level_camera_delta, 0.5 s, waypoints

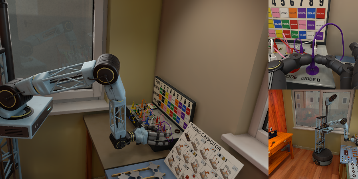R 211 753 1294, 88 0 47, 47 2 -88, 4, tips 0 -15 157, 30 98 174, 0 12 160, -30 99 174. Base. Camera 1631, 3 35 94, 100 -8 0

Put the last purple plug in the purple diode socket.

R499504499500500500496t500509495i500500500m500484490r500500500 B500500500
